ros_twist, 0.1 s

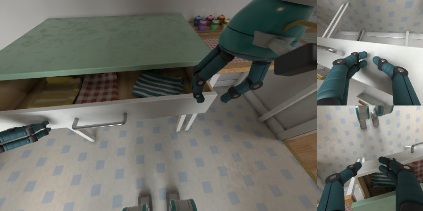R 319 -140 862, -2 11 -99, 18 98 10, 39, tips 0 -29 146, 12 27 147, -12 28 147. L 356 352 720, 70 -38 -60, 30 92 -24, 12, tips 0 15 145, 12 -14 146, -12 -14 146. Base. Head -6 54. Camera 180 -7 1033, 58 -6 -81, -10 -100 0

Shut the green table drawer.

right_twist: {linear: {x: 0.000, y: 0.000, z: 0.000}, angular: {x: 0.00, y: 0.00, z: 0.00}}
right_gripper: {position: 0.040}
right_thumb: {thumb_x: 0.000, thumb_y: 0.000, thumb_z: 0.000}
right_index: {index_x: 0.000, index_y: 0.000, index_z: 0.000}
right_middle: {middle_x: 0.000, middle_y: 0.000, middle_z: 0.000}
left_twist: {linear: {x: 0.093, y: 0.001, z: 0.001}, angular: {x: 0.00, y: 0.00, z: 0.00}}
left_gripper: {position: 0.015}
left_thumb: {thumb_x: 0.000, thumb_y: 0.000, thumb_z: 0.000}
left_index: {index_x: 0.000, index_y: 0.000, index_z: 0.000}
left_middle: {middle_x: 0.000, middle_y: 0.000, middle_z: 0.000}
cmd_vel: {linear: {x: 0.000, y: 0.000}, angular: {z: 0.00}}
head: {pan: 0.00, tilt: 0.00}
